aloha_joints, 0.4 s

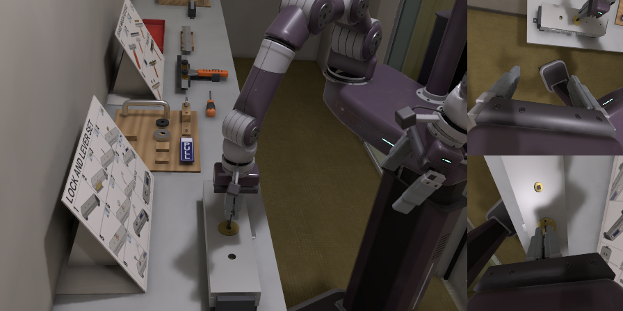R joints -20 45 29 73 0 33 136, 486 -34 139, 1 0 -100, 90 -43 1, 8. L joints 28 1 6 130 30 44 99, 345 254 381, 22 -28 -94, -52 -84 13, 94. Torso joints 876. Base. Camera 971 681 879, -46 -69 -56, -86 50 8
[0.497, 0.016, 0.098, 2.266, 0.526, 0.770, 1.727, 1.00, -0.351, 0.787, 0.507, 1.272, -0.007, 0.568, 2.367, 0.08, 0.876, 0.000, 0.000, 0.000]

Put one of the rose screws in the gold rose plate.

[0.498, 0.015, 0.098, 2.267, 0.527, 0.770, 1.725, 1.00, -0.361, 0.887, 0.509, 1.203, -0.001, 0.528, 2.373, 0.00, 0.876, 0.000, 0.000, 0.000]
